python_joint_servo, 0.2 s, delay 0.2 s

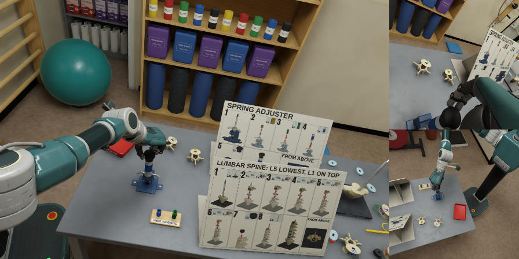R joints 113 53 -125 113 -112 40 -132, 548 -132 179, 1 1 -100, 91 42 1, 33, tips 13 22 124, 26 69 125, 6 71 126, -10 43 56, -22 42 51. Torso joints 666. Base. Camera 427 -709 846, 31 67 -67, 95 -27 16
arm.servo_j([1.970, 0.917, -2.177, 1.976, -1.954, 0.695, -2.311])
arm.gripper.move(0.033)
arm.move_thumb(0.013, 0.022, 0.124)
arm.move_index(0.026, 0.069, 0.125)
arm.move_middle(0.006, 0.071, 0.126)
arm.move_ring(-0.010, 0.043, 0.056)
arm.move_little(-0.022, 0.042, 0.051)
torso.move(0.666)
base.move(0.000, 0.000, 0.000)

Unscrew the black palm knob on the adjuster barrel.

arm.servo_j([1.879, 0.775, -2.053, 2.018, -2.166, 1.226, -1.467])
arm.gripper.move(0.044)
arm.move_thumb(0.015, 0.018, 0.125)
arm.move_index(0.025, 0.075, 0.126)
arm.move_middle(0.007, 0.077, 0.125)
arm.move_ring(-0.010, 0.042, 0.060)
arm.move_little(-0.022, 0.040, 0.055)
